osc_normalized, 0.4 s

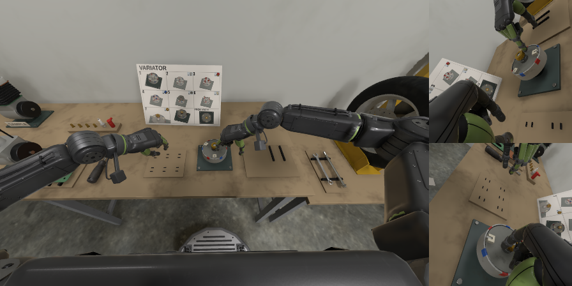R 433 -65 879, 0 0 -100, 25 97 0, 54, tips 15 -1 124, 15 94 126, 6 43 74, -10 40 66, -21 39 60. L 416 197 909, 30 -8 -95, -54 80 -24, 8, tips 15 -31 124, 15 -63 125, 6 -44 74, -10 -40 66, -21 -39 60. Base. Head -1 51. Camera 98 -1 1352, 62 -1 -78, -2 -100 0

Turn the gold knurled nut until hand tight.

[0.087, 0.125, -0.001, 0.000, 0.000, 0.000, -0.12, 0.000, 0.000, 0.000, 0.000, 0.000, 0.000, 0.000, 0.000, 0.000, 0.000, 0.000, 0.000, 0.000, 0.000, 0.000, -0.002, 0.002, 0.000, 0.000, 0.000, 0.000, 0.84, 0.000, 0.000, 0.000, 0.000, 0.000, 0.000, 0.000, 0.000, 0.000, 0.000, 0.000, 0.000, 0.000, 0.000, 0.000, 0.000, 0.000, 0.000, 0.000, 0.000]
